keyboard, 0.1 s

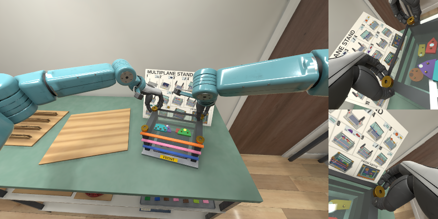R 164 338 370, 0 100 0, 62 -1 79, 31, tips 15 23 124, 24 69 125, 6 69 125. L -47 339 426, -1 100 0, -76 0 -65, 32, tips 15 -24 125, 24 -70 126, 7 -70 125. Base. Head 4 39. Camera 507, 0 63 77, 100 0 0

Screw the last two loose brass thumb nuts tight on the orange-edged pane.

R> q10 L> d1 q10
